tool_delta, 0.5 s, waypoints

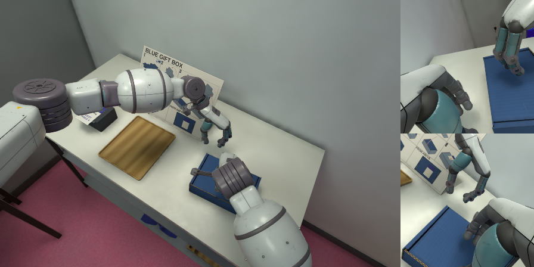R 124 750 358, -5 100 -5, 33 6 94, 50, tips 21 23 153, 30 93 154, 6 93 154. L 106 773 538, -4 98 -21, -99 -2 13, 35, tips 22 -29 154, 30 -85 155, 6 -85 155. Camera 883, 5 80 60, 100 -7 0

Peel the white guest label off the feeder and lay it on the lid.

R500499501500500499501t500500500i500501501m500500500 L501507498501500498490t500493499i500506499m500504499
